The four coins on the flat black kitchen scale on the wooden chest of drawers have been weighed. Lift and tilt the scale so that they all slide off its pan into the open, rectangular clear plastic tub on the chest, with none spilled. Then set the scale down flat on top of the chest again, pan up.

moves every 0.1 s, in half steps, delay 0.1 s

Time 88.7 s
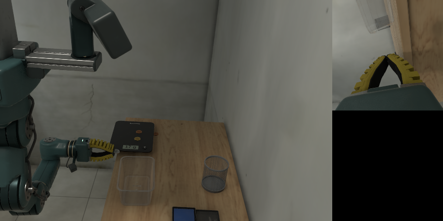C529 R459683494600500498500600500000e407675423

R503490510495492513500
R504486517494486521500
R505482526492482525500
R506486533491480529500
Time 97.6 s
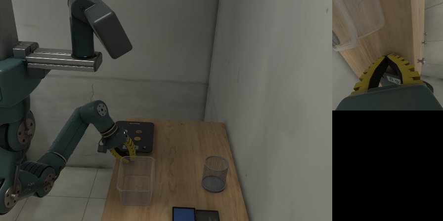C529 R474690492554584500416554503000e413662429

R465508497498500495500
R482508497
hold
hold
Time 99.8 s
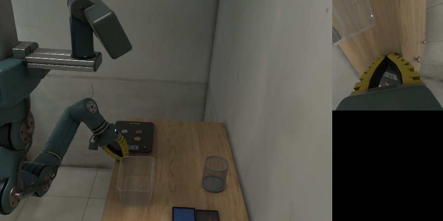C529 R469689494557582498418557502000e411662429

hold
hold
hold
R500504500
R500506500
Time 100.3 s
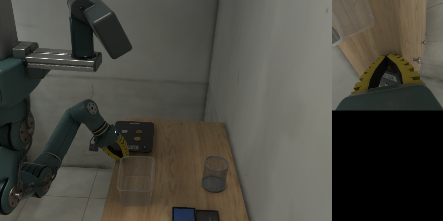C529 R469690494557582498418557502000e411663429

R498508499
hold
R494508500
R487506499
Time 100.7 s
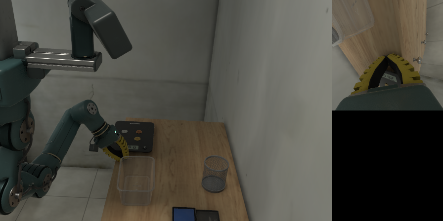C529 R469691494557582499418557502000e411663429

R483506500
R483508500
R486508499
R488506497
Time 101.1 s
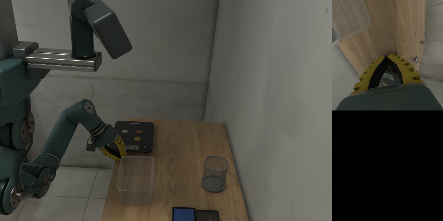C529 R467690495557582499418557502000e411663428

hold
hold
hold
R498496499500500494500
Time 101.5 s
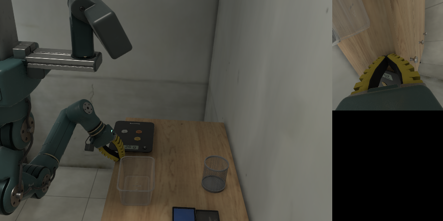C529 R466690495557582499418557502000e410663428

R496488499499500487510
R487486499500500478506
R478488500500500472505
R470494499498498467500
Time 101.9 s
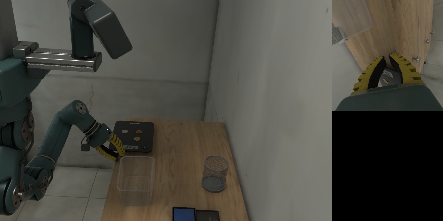C529 R464688495567574499426567502009e409664427

R464498499497500464500
R468502500499500463500
R474504501499500463500
R487510501499500463500
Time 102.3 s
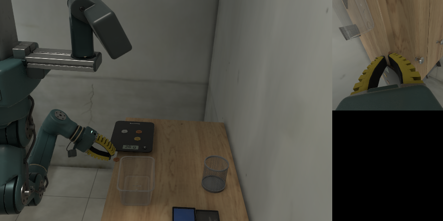C529 R456688494586551498449586501008e407668423

R497512501499500463505
R502514501499500463500
R501512498499500463497
R500512500498500463500
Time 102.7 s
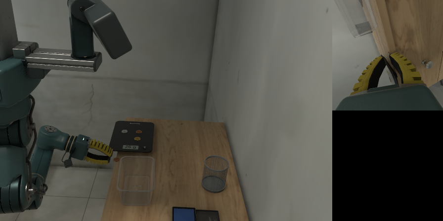C529 R456690494596529498471596501014e407670423

R502512501499500463500
R502510501500498468500
R501508498499498476500
R501506498499500487500
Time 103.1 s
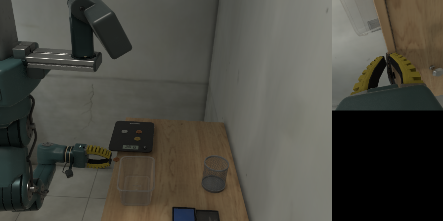C529 R456693495600503498497600500011e406673425

hold
hold
hold
R508500501
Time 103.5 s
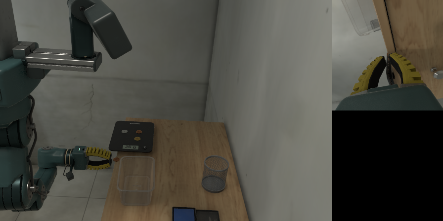C529 R456693494600500498500600500011e406674426

R516500502
R519500501
R517502500
hold
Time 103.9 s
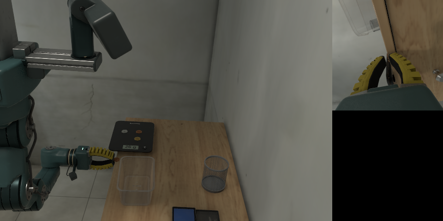C529 R459693495600500498500600500011e407674426

R504500501
R502500501500500500497
hold
R504500501
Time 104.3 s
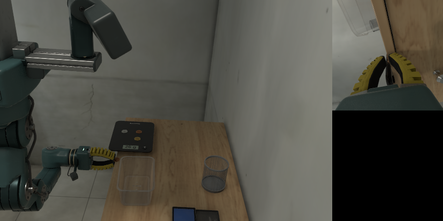C529 R460693495600500498500600500008e407674426

hold
hold
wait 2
R502498501500500500503
R502498501500500500503
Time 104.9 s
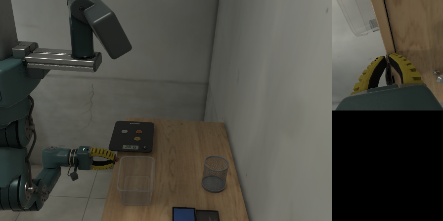C529 R460693495600500498500600500008e407674426

R504500501500500500496
hold
hold
hold
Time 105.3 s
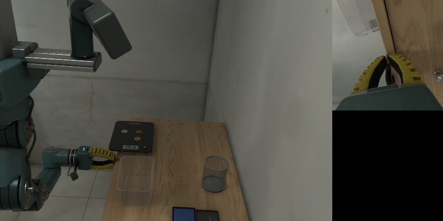C529 R460693495600500498500600500006e407674426

R502498501500500500494
hold
hold
R503500499
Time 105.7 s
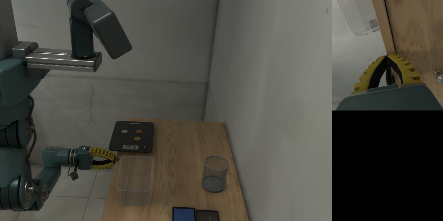C529 R460693495600500498500600500000e407674426

hold
R503496499
R500488500
R498476499
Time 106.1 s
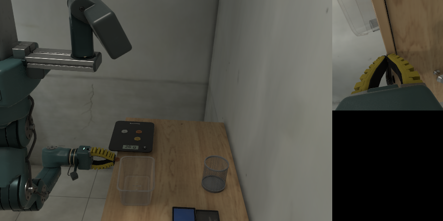C529 R460693495600500498500600499000e407674426

R498464499
R498460499
R499462502
R500478500501500498500
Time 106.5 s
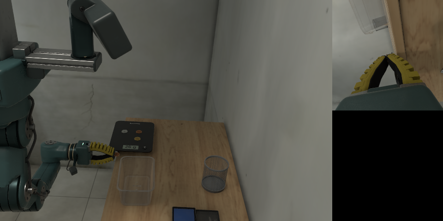C529 R459686495600500498500600500000e407673424

R500492500
hold
hold
R500494504501500509500
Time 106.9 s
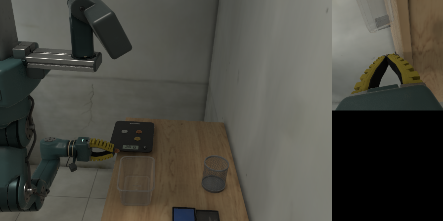C529 R459683495600500498500600500000e407673424

R502488507500500517500
R504484517501500526500
R506482524500500532500
R506486533501500535500
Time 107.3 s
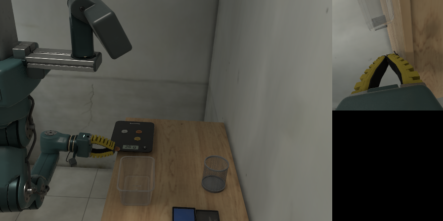C529 R460681496599511498489599500000e407671425

R509494538501500535500
R511500543501500537500
R510502545501500537500e503470546
R510502545502500537500
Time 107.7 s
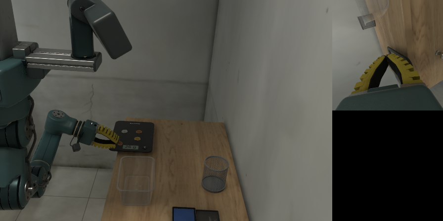C529 R462680506592540497460592501000e407665436

R511502543502500537500
R508502544501498537500
R508500544501498535500
R509502542501500535500
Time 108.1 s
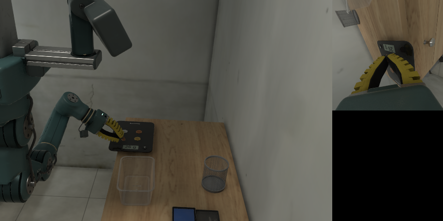C529 R464680514579561498439579501000e408660444

R509504542501500535500
R508508535501500530500
R506512524501500524500
R502516512
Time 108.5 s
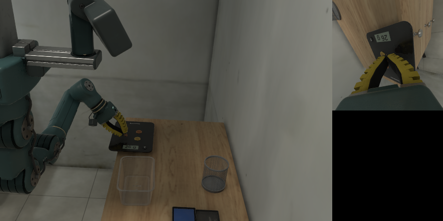C529 R466681523562578498422562502000e412653455

R501514503500500504510
R498510499
R500504500500500500511
R500502500
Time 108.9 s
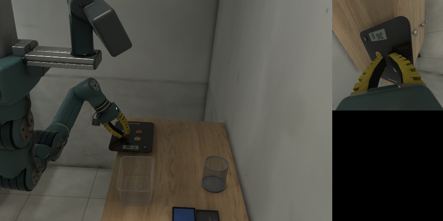C529 R466684525557582498418557502017e413652457

hold
hold
hold
R494498500
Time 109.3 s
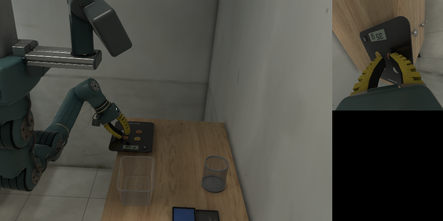C529 R466684524557582498418557502012e413653456

R489494500
R482492502
R478488500
R478482500501500498500
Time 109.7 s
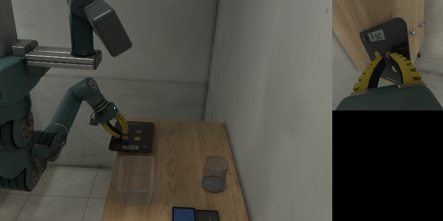C529 R464683525557582498418557502012e412652456

R482476502501500496506
R490474505500500489500
R500476506499500480512
R508484507498500471500
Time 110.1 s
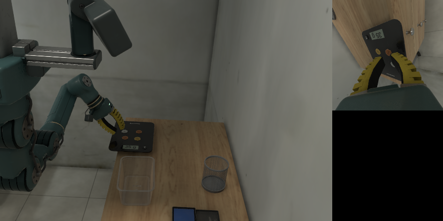C529 R460678525562578499422562502023e410652456

R512490507499500465505
R512492509499500463500
R512492509499500463506
R512492509499498463500
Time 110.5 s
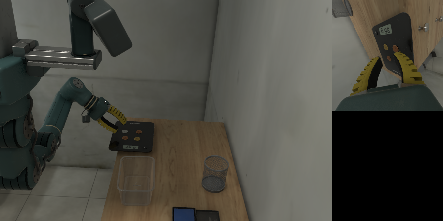C529 R462676527578563498437578502033e408654457

R510494508499498465500
R509494506498500471500
R507496505500500478500
R503498503
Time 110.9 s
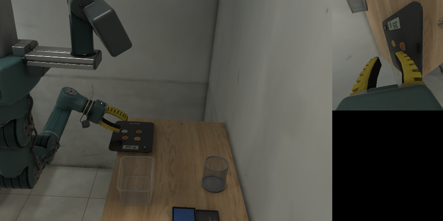C529 R465674528591542498458591501040e407657457

hold
hold
R503500499 B495500500
B483500500
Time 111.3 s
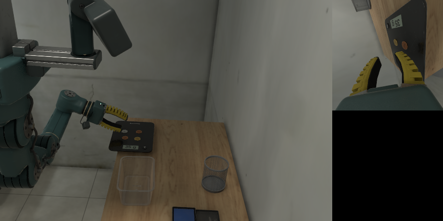C529 R465674529593538498462593501040e407657457

R496500500500500500500 B468500500
B458499500
B458498500
B469499500
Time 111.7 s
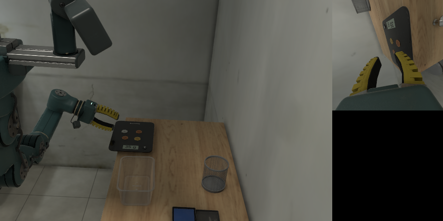C529 R453674529593538498462593501040e395657457

B486500500
hold
hold
hold
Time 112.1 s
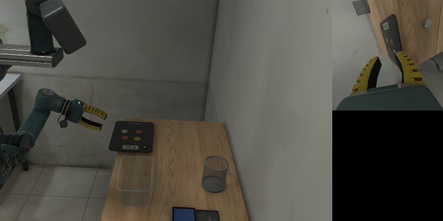C529 R445674529593538498462593501040e387657458

hold
hold
R502506501500500496508
R501514503500500489525
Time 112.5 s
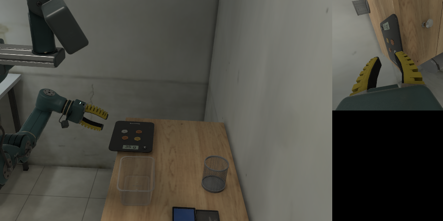C529 R445674529593537498463593501040e387657458

R500526504500500483500
R502532507501500477531
R504538506500500472500
R504542506498500471514
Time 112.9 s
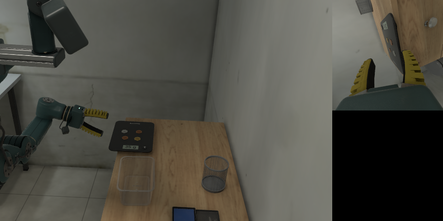C529 R445679530597526498474597501076e387659459

R507546505498498471500
R509542504499498474503
R509534499500498483500
R506522500500498489500
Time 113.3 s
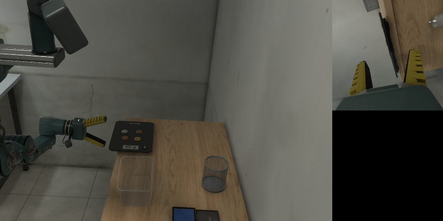C529 R447688531600505498495600500092e388661463

Re503508503
R502502501
hold
hold
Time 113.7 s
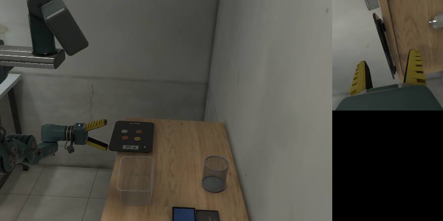C529 R448691531600500499500600500092e389663465

R506500500500500500492
R513500499500500500473
R522500498
R528500500500500500466
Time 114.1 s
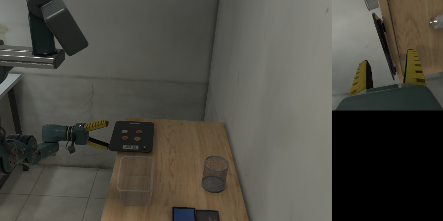C529 R449691531600500499500600500081e390663464

R532500500
R532500500500500500484
R524502499
R517502500
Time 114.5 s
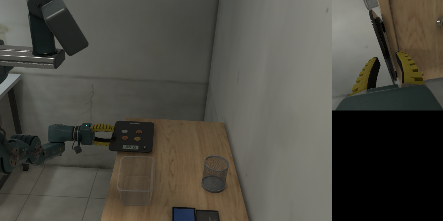C529 R456691531600500498500600500041e393662465

hold
hold
R500500500500500500460
hold
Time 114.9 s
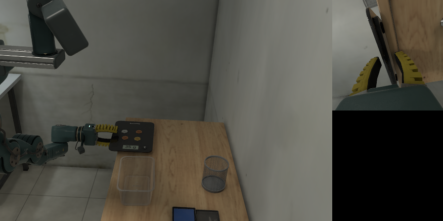C529 R458691531600500498500600500037e394662465

hold
hold
hold
hold
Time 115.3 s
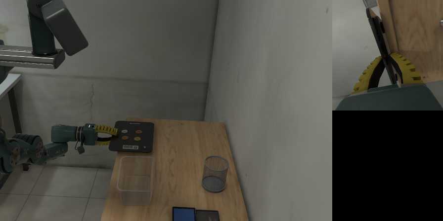C529 R458691531600500498500600500012e394662465

hold
R502498501500500496500
R502494501500500489500
R500490500500500483500
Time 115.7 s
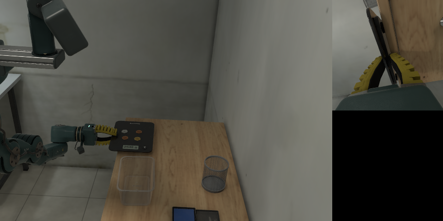C529 R458691531600498498502600500010e394662466

R500486500500500478500
R497478501501500477500
R497466501499500480500
R499450502499500487500
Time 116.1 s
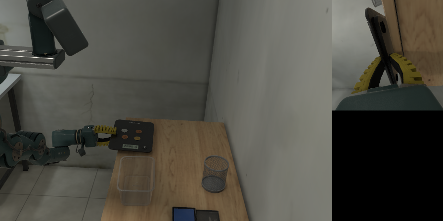C529 R457689531599485499515599500012e395661468

R501436498501502492500
R501428498
R500430500
R500446500
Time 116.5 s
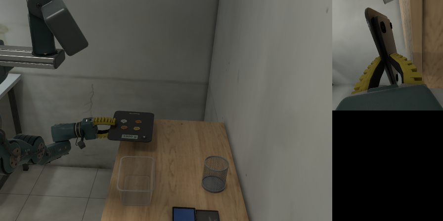C529 R457676531598480498520598500012e395662464

R500464500
R500480500
Re500528489
Re499528491
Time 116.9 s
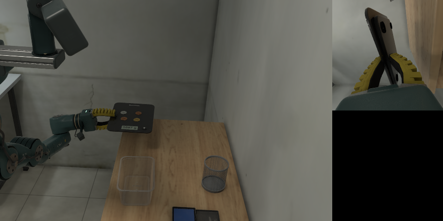C529 R457668531598480498520598500012e395662461

hold
hold
R499498491
R495498479499498497500
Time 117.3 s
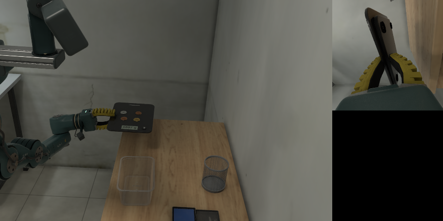C529 R457668531598480498520598500012e394664460

R491500458
R487500441
R484500427
R481498417501500496500
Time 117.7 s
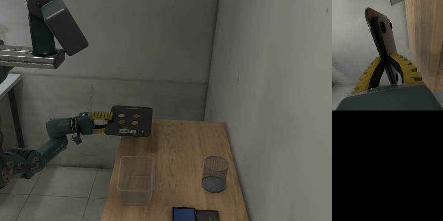C529 R455668522598480499520598500012e393668451

R479498412
R479498410500498496500
R481498413
R481500411
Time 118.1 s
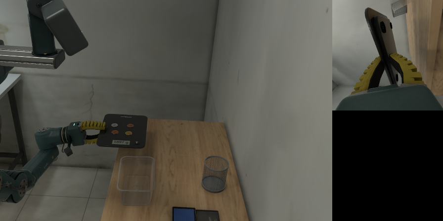C529 R451668504598480501520598500012e390674431

R481500413501500496500
R479500412
R479500412
R481500413499500497500
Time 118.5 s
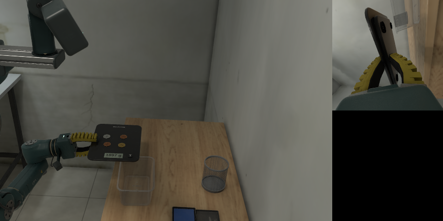C529 R446668484598480502520598500012e388675410

R481500413
R481500413501500496500
R481500422501500496500
R485500434
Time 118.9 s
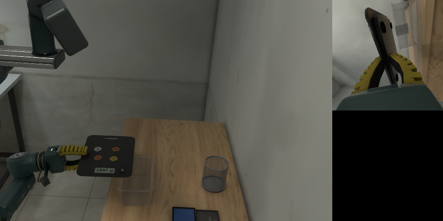C529 R441668463598481503519598501012e389670387

R490502453
R494502472501500496500
R496500488
R500498496
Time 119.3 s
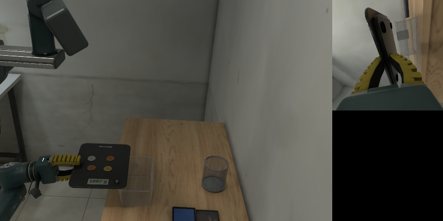C529 R440669455598480503520598501012e391668381

R500498500499500497500
hold
hold
R502500501500500500500
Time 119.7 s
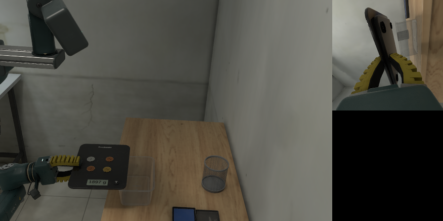C529 R439669454598480503520598501012e391667381

R502498501501500503500
R500496500501500509500
R500494500499500513500
R502492501499500514500
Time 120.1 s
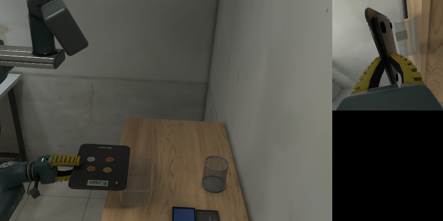C529 R439669454599485503515599501012e392667380

R504490501500500517500
R504488500501500520500
R504486500499500519500
R504486500500500517500
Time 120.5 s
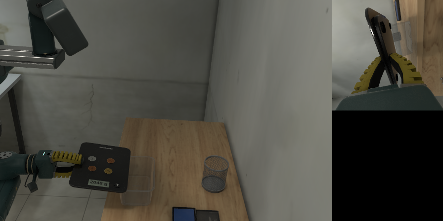C529 R440667454600499503501600500011e394665380

R504486501500500515500
R504486501499500513500
R504486501501500509500
R504486500501500509500
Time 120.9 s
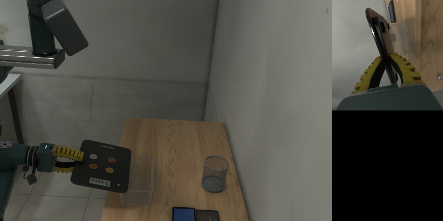C529 R441664454599512503488599500011e394664380

R504486500499500508500
R504488500499500508500
R506488500501500509500
R508486501500500511500
